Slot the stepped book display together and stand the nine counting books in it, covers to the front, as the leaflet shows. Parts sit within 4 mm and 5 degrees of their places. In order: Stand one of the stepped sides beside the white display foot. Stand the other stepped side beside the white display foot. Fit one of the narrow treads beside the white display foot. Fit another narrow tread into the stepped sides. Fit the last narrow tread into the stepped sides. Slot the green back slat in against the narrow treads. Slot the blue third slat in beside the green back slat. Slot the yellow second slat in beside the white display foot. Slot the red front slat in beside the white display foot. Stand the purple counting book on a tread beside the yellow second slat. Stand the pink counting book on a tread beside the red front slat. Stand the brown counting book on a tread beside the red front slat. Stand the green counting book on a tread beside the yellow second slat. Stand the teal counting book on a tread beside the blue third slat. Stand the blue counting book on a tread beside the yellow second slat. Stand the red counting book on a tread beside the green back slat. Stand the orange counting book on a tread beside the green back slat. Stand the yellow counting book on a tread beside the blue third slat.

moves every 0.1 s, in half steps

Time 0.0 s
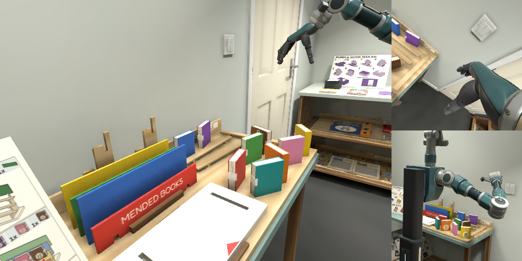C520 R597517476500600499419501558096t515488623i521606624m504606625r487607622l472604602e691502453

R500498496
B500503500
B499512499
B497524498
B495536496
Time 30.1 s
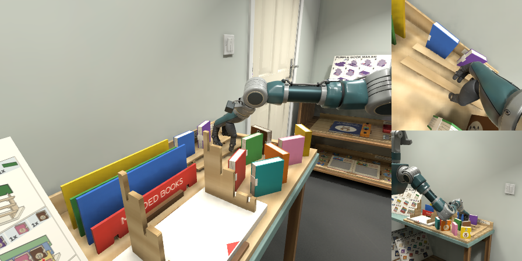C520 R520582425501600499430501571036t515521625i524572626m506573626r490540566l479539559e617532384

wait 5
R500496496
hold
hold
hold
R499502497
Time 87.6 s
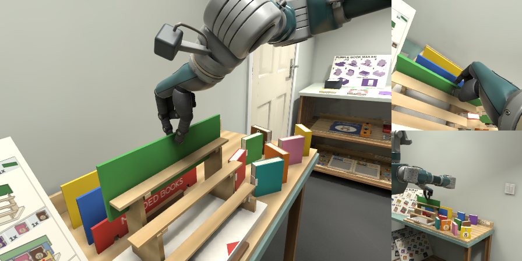C520 R486538343491599511429486569001t515534624i516557626m506545562r490543555l478542550e556489389

R501486498t500496500m500499504r500499504l500499503
R498474499t500498500m500499508r500498507l501498506
R493464502m500501505r500499506l501499503
R479468515498500499500m500500503r500499503l501497504
R464486531496500499500m500500502r500500502l501498503
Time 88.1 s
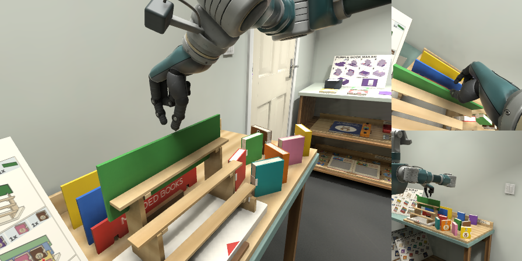C520 R483532346492599510429487569007t515531624i515563626m506544570r490541563l479539556e556486390

R447524546496500499500t500499500m500500502r500500502e509506506
R437558550494500498500m500500502e500518496
R436578548494500498500m500500502r500500502l500501501e496532490
R440580543496500499500m500500502e494536487
R452576535498500499500m500500502l500501501e491534484
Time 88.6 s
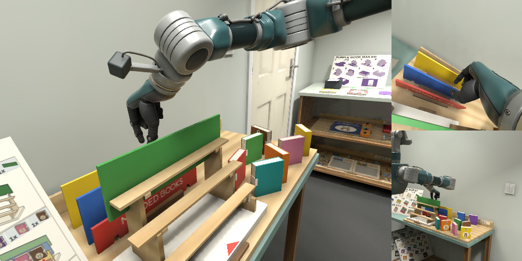C520 R468548359494600506429492570008t515530624i515563626m507544573r490541565l479539559e555491389

R466566525m500500502e491530484
R482552512500500500500
R493540502
R499524497
R499510497
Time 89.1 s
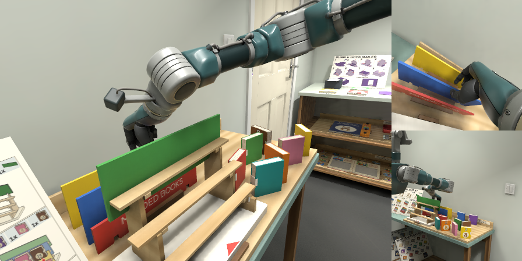C520 R464559361495600505429492570007t515530624i515563626m507544574r490541566l479539559e554496386

R501502498
hold
R501500496
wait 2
R501508498499500502500
R501516498
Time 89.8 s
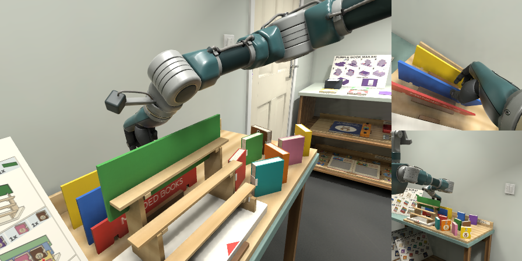C520 R464560361494600505429492570007t515530624i515563626m507544574r490541566l479539559e555497386

R501520498
R501518498t500503500i500496500
R501516496t500505500i501494500
R501512496500502500500i501494500
R500508496t500505500i501493500
